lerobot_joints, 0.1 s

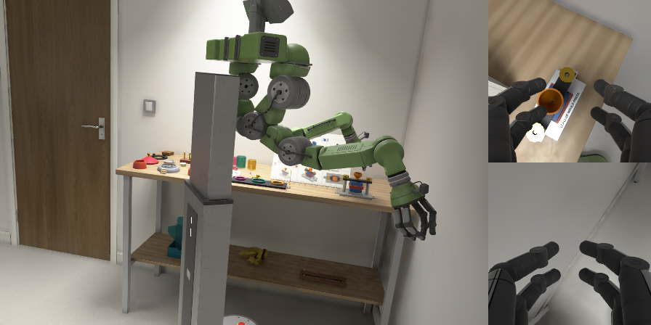R joints 61 -40 96 51 27 -89 148, 319 -623 149, 26 -46 -85, -96 -3 -28, 22, tips 18 -19 147, 18 19 147, -18 19 147, -18 -19 147. L joints -12 8 56 49 26 -95 123, 694 78 168, 55 -8 -83, -14 -99 0, 53, tips 18 35 147, 18 -35 147, -18 -35 146, -18 34 146. Torso joints 814. Base. Camera -566 -1332 544, 40 89 -22, 92 -39 8
{"right_j1.pos": 61.0, "right_j2.pos": -40.2, "right_j3.pos": 96.3, "right_j4.pos": 50.9, "right_j5.pos": 26.7, "right_j6.pos": -89.4, "right_j7.pos": 147.6, "right_grip.pos": 18, "right_thumb_x.pos": 18.2, "right_thumb_y.pos": -19.0, "right_thumb_z.pos": 146.6, "right_index_x.pos": 18.4, "right_index_y.pos": 19.2, "right_index_z.pos": 146.6, "right_middle_x.pos": -18.4, "right_middle_y.pos": 18.6, "right_middle_z.pos": 146.7, "right_ring_x.pos": -18.4, "right_ring_y.pos": -19.3, "right_ring_z.pos": 146.9, "left_j1.pos": -11.9, "left_j2.pos": 7.8, "left_j3.pos": 56.2, "left_j4.pos": 49.1, "left_j5.pos": 26.4, "left_j6.pos": -95.2, "left_j7.pos": 122.6, "left_grip.pos": 42, "left_thumb_x.pos": 18.4, "left_thumb_y.pos": 34.5, "left_thumb_z.pos": 146.8, "left_index_x.pos": 18.4, "left_index_y.pos": -34.6, "left_index_z.pos": 146.9, "left_middle_x.pos": -18.4, "left_middle_y.pos": -35.4, "left_middle_z.pos": 146.2, "left_ring_x.pos": -18.4, "left_ring_y.pos": 34.4, "left_ring_z.pos": 146.5, "t1.pos": 814.3, "forward.pos": 0.0, "left.pos": 0.0, "turn_left.pos": 0.0}

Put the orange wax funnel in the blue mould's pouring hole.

{"right_j1.pos": 61.0, "right_j2.pos": -40.2, "right_j3.pos": 96.3, "right_j4.pos": 50.9, "right_j5.pos": 26.7, "right_j6.pos": -89.4, "right_j7.pos": 147.6, "right_grip.pos": 18, "right_thumb_x.pos": 18.2, "right_thumb_y.pos": -18.9, "right_thumb_z.pos": 146.5, "right_index_x.pos": 18.4, "right_index_y.pos": 19.7, "right_index_z.pos": 146.7, "right_middle_x.pos": -18.4, "right_middle_y.pos": 17.9, "right_middle_z.pos": 146.5, "right_ring_x.pos": -18.4, "right_ring_y.pos": -19.6, "right_ring_z.pos": 147.1, "left_j1.pos": -17.1, "left_j2.pos": 4.1, "left_j3.pos": 60.3, "left_j4.pos": 51.1, "left_j5.pos": 25.3, "left_j6.pos": -99.1, "left_j7.pos": 129.0, "left_grip.pos": 43, "left_thumb_x.pos": 18.4, "left_thumb_y.pos": 34.8, "left_thumb_z.pos": 146.9, "left_index_x.pos": 18.4, "left_index_y.pos": -34.9, "left_index_z.pos": 146.9, "left_middle_x.pos": -18.4, "left_middle_y.pos": -35.1, "left_middle_z.pos": 146.4, "left_ring_x.pos": -18.4, "left_ring_y.pos": 34.7, "left_ring_z.pos": 146.5, "t1.pos": 814.3, "forward.pos": 0.0, "left.pos": 0.0, "turn_left.pos": 0.0}
